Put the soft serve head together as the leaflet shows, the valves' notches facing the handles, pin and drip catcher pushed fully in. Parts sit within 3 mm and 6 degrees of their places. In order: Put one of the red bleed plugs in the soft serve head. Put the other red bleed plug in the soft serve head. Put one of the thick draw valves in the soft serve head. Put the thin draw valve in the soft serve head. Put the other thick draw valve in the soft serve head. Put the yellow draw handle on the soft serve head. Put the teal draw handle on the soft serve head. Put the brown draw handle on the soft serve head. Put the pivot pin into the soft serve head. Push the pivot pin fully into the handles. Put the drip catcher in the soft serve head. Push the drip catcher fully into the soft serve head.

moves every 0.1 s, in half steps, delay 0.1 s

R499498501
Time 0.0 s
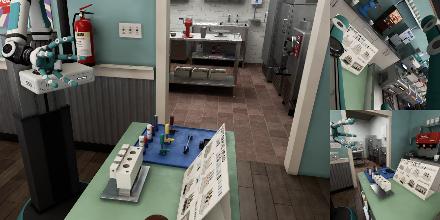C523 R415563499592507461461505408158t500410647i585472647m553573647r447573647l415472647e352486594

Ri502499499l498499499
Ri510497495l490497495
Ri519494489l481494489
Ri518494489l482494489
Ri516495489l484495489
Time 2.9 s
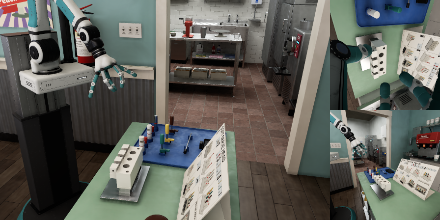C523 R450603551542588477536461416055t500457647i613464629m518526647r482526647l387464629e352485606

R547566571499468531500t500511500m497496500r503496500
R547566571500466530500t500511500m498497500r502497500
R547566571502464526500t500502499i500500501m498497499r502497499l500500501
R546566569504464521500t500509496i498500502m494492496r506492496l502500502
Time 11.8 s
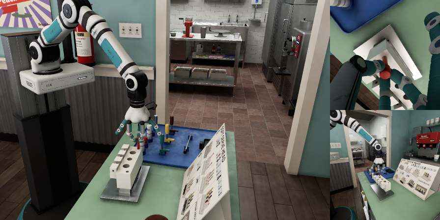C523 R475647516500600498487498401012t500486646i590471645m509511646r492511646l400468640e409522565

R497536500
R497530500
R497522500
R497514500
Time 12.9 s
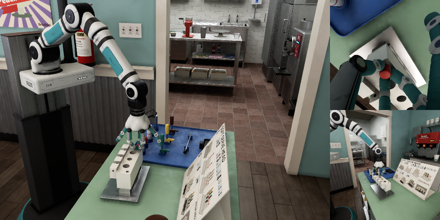C523 R474656516500600498487499401014t500484646i590471645m509512646r491511646l400468640e411527563

Rt500500499m500501499r499501499
Rt500499499m501501499
Rt500495500i502500499m503504500r497504500l499500499
Rt500493500i511496494m504506500r496506500l494498495
Rt500495501i516495491m503504501r497505501l495498496
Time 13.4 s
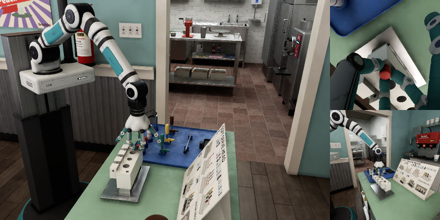C523 R475656516500600499487499401021t500481646i590471644m511515646r489514646l401468640e411527563

Ri515495490l488496490
R497490500i512496491m501501501
R497474500i508497493l492498494
R498464510500492500500i506498495
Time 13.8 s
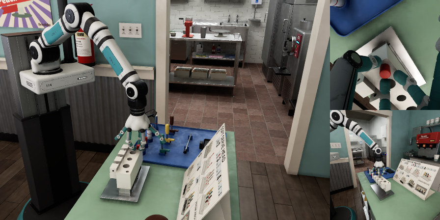C523 R475655516500600499487499401029t500477646i608465634m513518647r487518647l393465635e411527563

R498464524500482500500l496499497
R501468545500464500500i502499498l496498496
R505470569501444501500l497499497
R504476586501432501500
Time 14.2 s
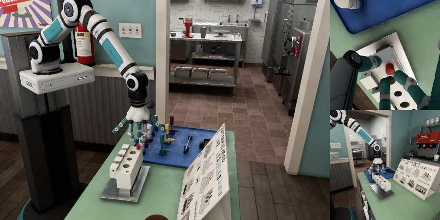C523 R475648523500600498507498400029t500477646i612463630m513518647r487518647l389464631e409521567

R504486592501428501500
R506498591501426501500l497499497
R506512591501426501500
R506528591501428499500
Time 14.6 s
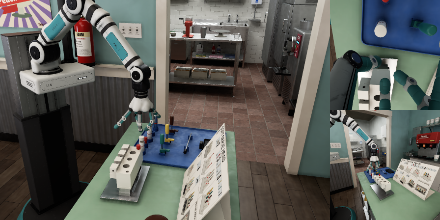C523 R477646543500600499558499419029t500477646i613463629m513518647r487518647l389464631e409515576

R504540589501430499500
R504548584503434500500
R505550575501440501500
R502546558501454499500
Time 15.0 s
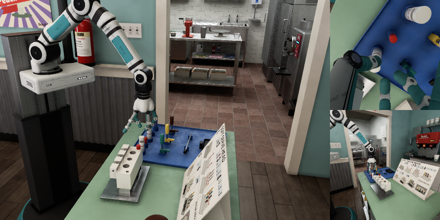C523 R478655561500600500591500458029t500477646i613463629m513518647r487518647l388464630e413516584

R499536537501470499500
R498522518501484499500
hold
R497500500500500500500
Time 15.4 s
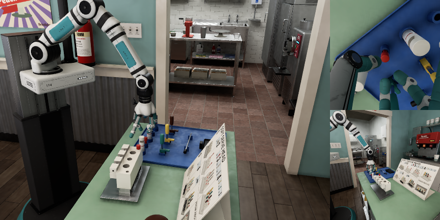C523 R479663568500600500597500477029t500477646i613463629m513518647r487518647l388464630e418519587

hold
R497498500
R497506500
R497520500500502500500
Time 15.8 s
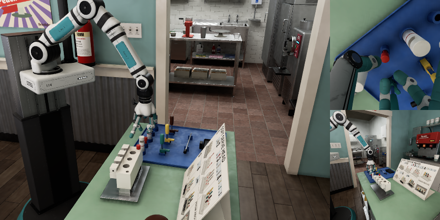C523 R479663568500600500597500477029t500477646i613463629m513518647r487518647l388464630e418520587

R497534500
R497542500
R497540500
R497532500
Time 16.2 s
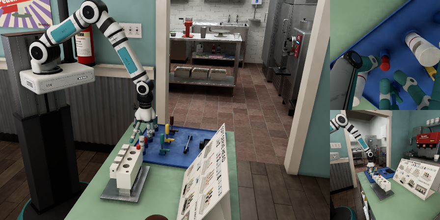C523 R479671568500600500597500476029t500477646i613463629m513518647r487518647l388464630e421524586

R497520500
hold
hold
hold
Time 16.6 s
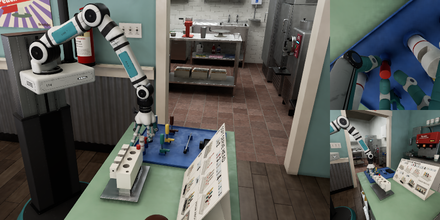C523 R479675568500600500597500476029t500477646i613463629m513518647r487518647l388464630e423528585

hold
Rt500503500m498497500r502497500l499500499
Rt500505500m497496500r503496500
Rm497496500r503496500
Rt500505500m497495500r503496500
Rt500505500m497495500r503496500l498499498
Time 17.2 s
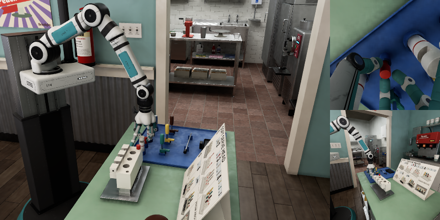C523 R479675568500600500597500476022t500481647i613463629m511515647r489515647l389464631e423528585

Rt500501499m499499499r501499499
Rt500505497i498501502m496496497r503495497l499499499
Rt500510494i494502505m494492494r506492494l502501502
R497488500t500514492m492489493r508490493l506502505
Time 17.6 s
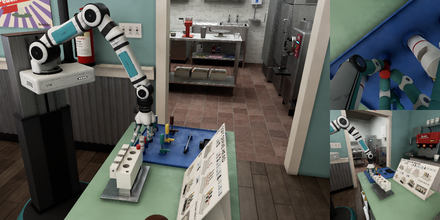C523 R479675568500600500597500476015t500484646i612463629m509513647r491512646l388464630e423528585

R497470500i494502505r508490493l508503506
R497448497i494502505l507502505
R496430496500502500500i494502505l506502505
R495416486500508500500i494502504l506502504
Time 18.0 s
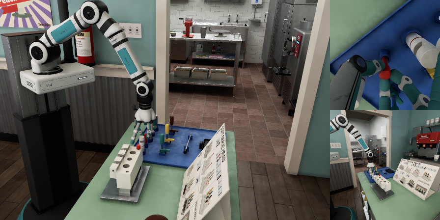C523 R479669568500600500597500476012t500486645i605466635m509512646r491511646l396466637e421524586

R495406469500516500500i494502504l506502504
R490408449501524501500i494502504
R489420430501534501500i493502504l505502503
R488434418500540500500i493502504l505502503
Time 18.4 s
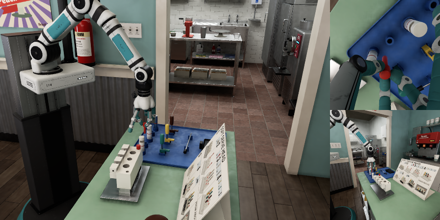C523 R478650562500600500594500465012t500486645i598468640m508511646r492511646l402468641e412513585

R487448408500544500500
R485458402500548500500i496502502l503501502
R483468398499550501500
R484474395499550501500
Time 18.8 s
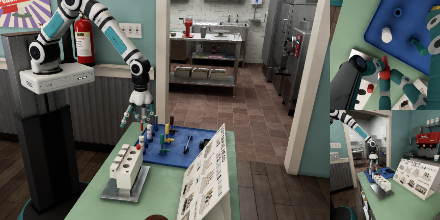C523 R476638542500600501577500437012t500486645i592470644m508511646r492511646l407470644e406510578

R484480395500550500500
R485486393500552500500
R485492393500552500500i499500500l499499499
R485498393497552500500
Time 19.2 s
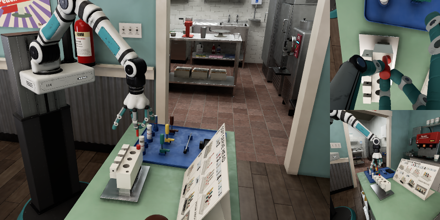C523 R473634519500600501548501412012t500486645i590471645m508511646r492511646l408470645e404514568

R484504395497552500500
R484510395500552500500l501500500
R484514395500550500500
R485518399499548499500l502501501
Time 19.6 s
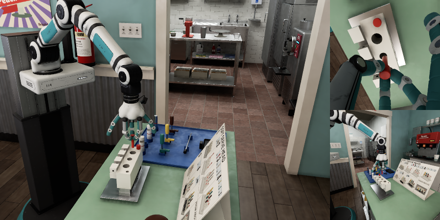C523 R470635496500600501510501401012t500486645i589471645m509511646r492511646l407470644e404524557

R486520406497546500500l503501501
R488522426497536500500
R490522454499522499500
R495516480499510499500
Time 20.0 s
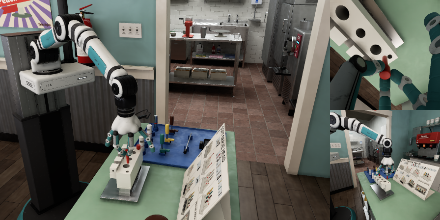C523 R468640476500600501477501403012t500486645i589471645m509511646r492511646l411471645e405538546

R497506494
hold
hold
hold
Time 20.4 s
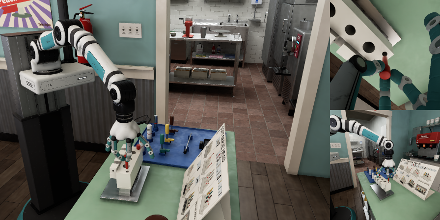C523 R468642473500600500473500404012t500486645i589471645m509511646r492511646l411471645e405541545

R498508504497500500500
R498516504
R500518503
R499516501
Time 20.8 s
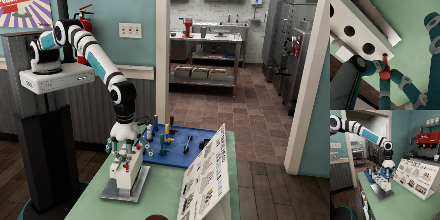C523 R468644474500600499473499404012t500486645i589471645m509511646r492511646l411471645e405542545

R499520501
R497526503
R496534501
R497536500m494489493
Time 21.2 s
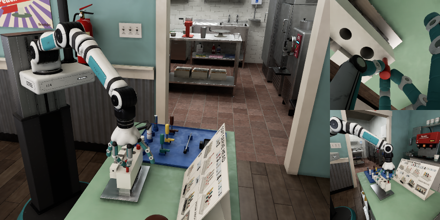C523 R468649474500600499473499404012t500486645i589471645m509511646r492511646l411471645e406544544

R497528500
R499518501
hold
hold
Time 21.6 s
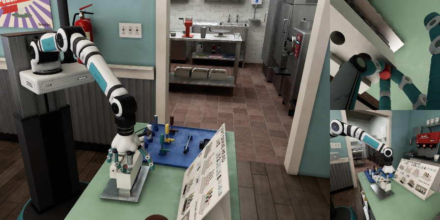C523 R468656474500600499473499404012t500486645i589471645m509511646r492511646l411471645e407548543

hold
hold
hold
R497500503
hold
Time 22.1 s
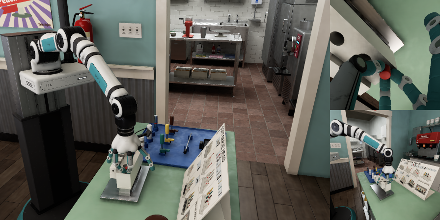C523 R468656474500600499473499404012t500486645i589471645m509511646r492511646l411471645e407548543

hold
Rt500506497m496495497r503495497
Rt500499500m500499500r500499500
Rm500501500r500501500
Rt500499500m501500500r500501500
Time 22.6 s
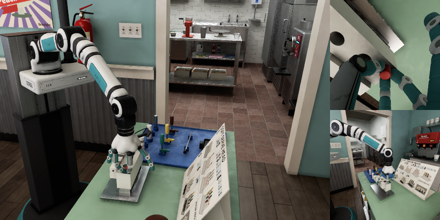C523 R468656474500600499473499404014t500485646i589471645m510512647r491512646l411471645e407548543

Rm501500499r500501499
Rt500499500i502499499m501501500r499501500l498499499
Rt500495500i503499499m503504500r496504500l497499499
Rt500490501i513496493m506509500r493508500l488496493
Rt500491501i516495490m507511500l487496492
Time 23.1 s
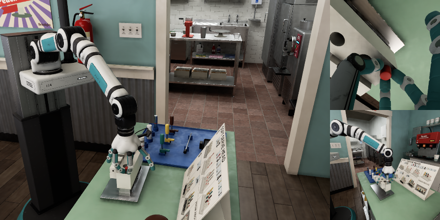C523 R468656474500600499473499404021t500482646i592470644m511514646r489515646l409470644e407548543

Rt500493501i515495490r496505501l487496492
Rt500495501i511496491m502503501l489497492
Rt500496501i508497494m499500501l491497493
R499490501t500496501l492498494
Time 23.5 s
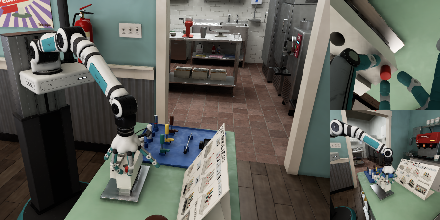C523 R468656474500600499473499404038t500474646i608465633m517523647r484521647l394466635e407548543

R499474501i503499497m499499500l495498496
R498464510500492500500t500499500
R499464525500476500500t500502500i501500499l499500499
R503468547500456500500
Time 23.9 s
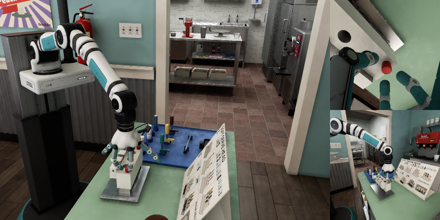C523 R468651476500600499478499403040t500471647i612463630m516522647r484521647l388463630e406545544

R505470567500438500500
R505472581500426500500
R506474585501422501500
R506480585500422503500
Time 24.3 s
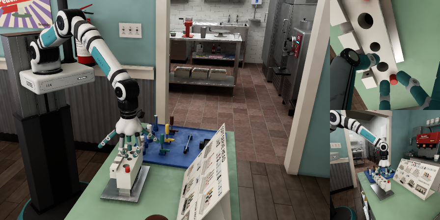C523 R469645490501600499525499403038t500473647i613463629m516522647r484521647l387464629e406532552

R506486582501422501500
R506490582501422501500
R506494582501420501500
R504498584501420501500
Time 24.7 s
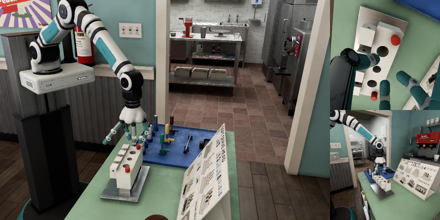C523 R471643508500600499575499434038t500473647i613463629m516522647r484521647l387464629e406522561

R504504584501422501500
R504510584501422499500
R504516584501422499500
R504522584501420501500
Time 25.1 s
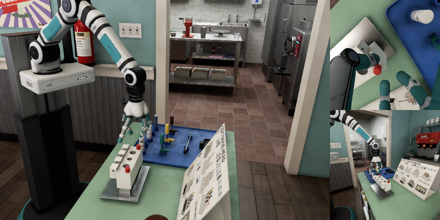C523 R473645527500600499599500487038t500473647i613463629m516522647r484521647l387464629e407516569

R506526582501420501500
R507528581500424500500
R505530578501428499500
R501530565501438499500
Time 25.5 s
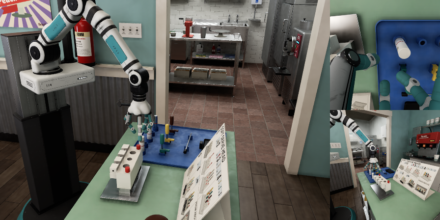C523 R475651544500600499590500544038t500473647i613463629m516522647r484521647l387464629e410515576

R500528544500458500500
R501518524500476500500
R500508508
R496500501
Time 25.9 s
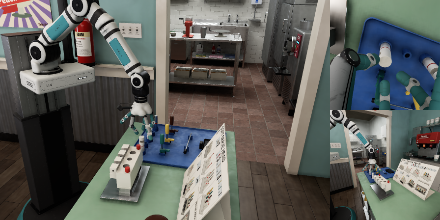C523 R475656553500600499574500568038t500473647i613463629m516522647r484521647l387464629e413517580

hold
hold
hold
R499508499
R499520499501500501500
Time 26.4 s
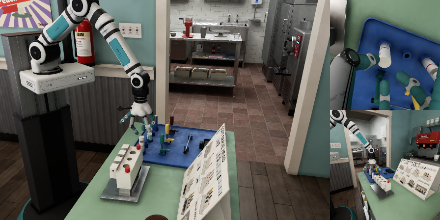C523 R475656553500600499574500567038t500473647i613463629m516522647r484521647l387464629e413517580

R499530499
R497532500
R494528500
R497520500
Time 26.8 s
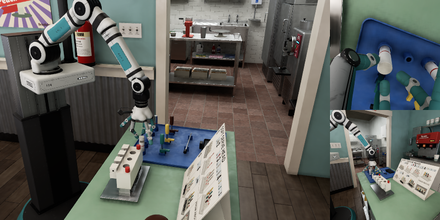C523 R475662553499600500574500567038t500473647i613463629m516522647r484521647l387464629e416521579

R497510500
hold
hold
hold
hold
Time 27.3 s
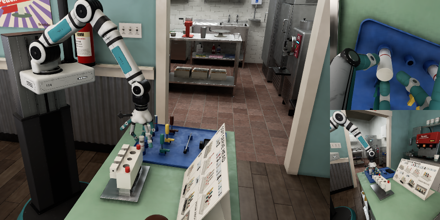C523 R475665553499600500574500567038t500473647i613463629m516522647r484521647l387464629e417523578

Rt500504500m498497500r503497500
Rt500506500m497495500r503496500
Rt500506500m497495500r503496500
Rt500506500m497495500r503495500
Rt500505500m496495500r503496500
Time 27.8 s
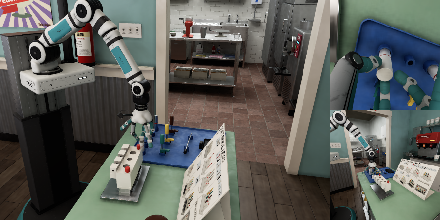C523 R475665553499600500574500567028t500479647i613463629m513518647r487518647l387464629e417523578

Rt500504498i499500501m497497498r503497498l501500501
Rt500509495i496501504m495493496r505493496l505501504
Rt500512493i494502505m494492494r506491494l506502505
R497488500t500510494i494502505m495493495r505493495l506502505
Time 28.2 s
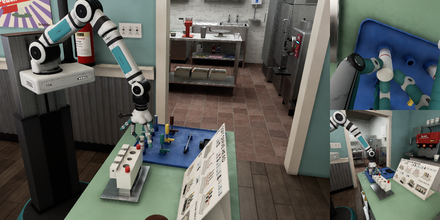C523 R475665553499600500574500567022t500482646i611464631m511516647r488516647l390464631e417523578

R497468500t500510494i494502505m495493495r506492495l506502505
R496448496501508499500t500511494i494502505m494492495l506502505
R493436487501520499500t500513493i494502505m493491494r507490494l506502504
R494424473500538500500i494502504m493490494l506502504
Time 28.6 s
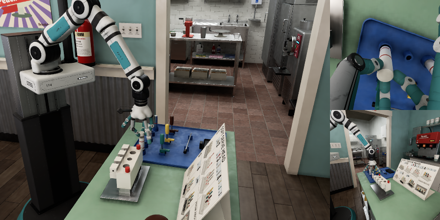C523 R475658552500600501577500564021t500482646i604466637m511515646r489515646l397467637e414519579

R493410460500560500500i494502504r508490494l507502504
R492404450500574500500t500513493l507502504
R489406444501580501500i495502503l507502504
R489414444501582501500l507502504
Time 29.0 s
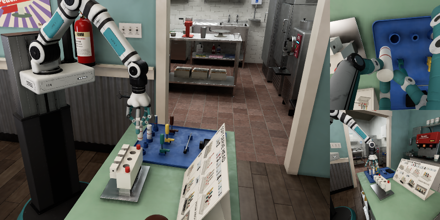C523 R474639543501600500597499523021t500483646i597468641m511515646r489515646l404469642e406510579

R490424443500582500500
R489440444500582500500i497501501l504501502
R490456446500582500500
R490474446501582501500i497501501r507489493
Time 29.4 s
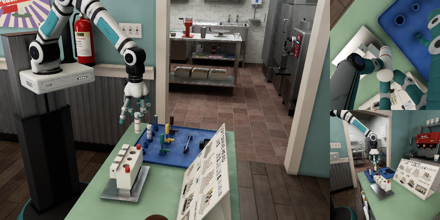C523 R472625531501600501593500462021t500483646i593470643m511515646r489515646l410471645e400506577

R489490444501582501500i496501502
R489504444500582500500
R489516444500582500500
R490526446500582500500
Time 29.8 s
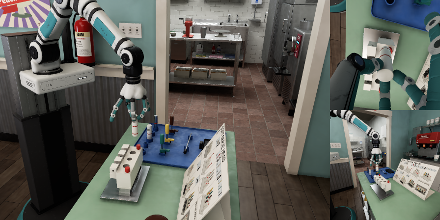C523 R471623519500600501554501416021t500482646i589471645m511515646r489515646l411471645e399508572

R490532449500578500500
R490532457500564500500
R492532471499542499500
R495524486499522499500
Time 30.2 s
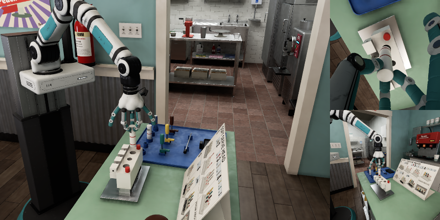C523 R469631509501600501504501400021t500482646i589471645m511515646r489515646l411471645e401515565

hold
hold
R497496500500500500500
R497498500
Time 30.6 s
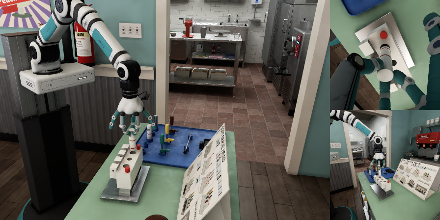C523 R469633508501600501498501400021t500482646i589471645m511515646r489515646l411471645e402516563

hold
hold
R499506501
R497516503499500501500
R497518503
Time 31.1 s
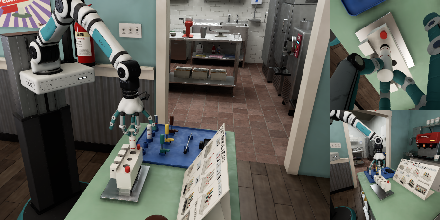C523 R469634508501600501498501400021t500482646i589471645m511515646r489515646l411471645e403517563

R497514500
R497514500
R497522500
R497538500
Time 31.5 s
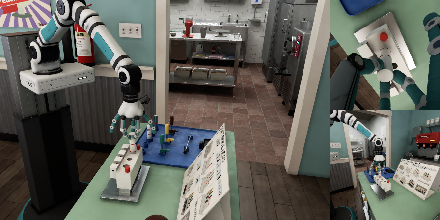C523 R469638508500600500498500400021t500482646i589471645m511515646r489515646l411471645e404519562

R497552500
R497548500
R497538500
R496524501
